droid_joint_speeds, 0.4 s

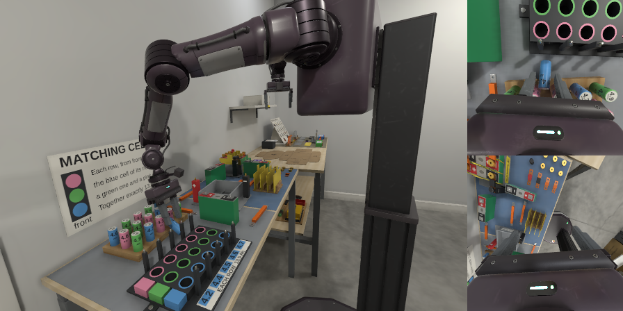R joints 161 61 -146 123 -84 29 -168, 381 -320 404, 0 0 -100, -82 -57 0, 110. L joints 80 37 -123 63 -64 19 -52, 469 323 57, -27 -4 -96, -16 99 0, 38. Torso joints 855. Base. Camera -94 710 407, 59 -78 -22, -80 -59 -5

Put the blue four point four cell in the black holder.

[0.00, 0.00, 0.00, 0.00, 0.00, 0.00, 0.00, 0.00, -0.15, -0.05, -0.01, -0.10, 0.12, -0.03, 0.00, 0.65, 0.000, 0.000, 0.000, 0.000]
